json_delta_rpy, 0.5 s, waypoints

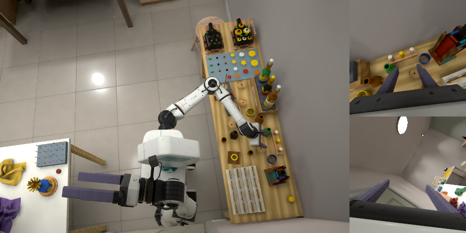R -105 -147 1023, -97 8 24, -20 36 -91, 128. L 611 176 115, 55 -6 -83, -11 -99 0, 63. Base. Camera 224 -209 1694, -10 33 -94, 99 0 -10

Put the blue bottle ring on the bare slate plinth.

{"right": {"position": {"x": -0.5, "y": 0.2, "z": -0.1}}, "left": {"position": {"x": 52.3, "y": -93.4, "z": -51.7}, "rotation": {"roll": -0.5, "pitch": -1.3, "yaw": -2.1}}, "base": {"forward": -0.1, "left": 0.0, "turn_left": 0.0}}
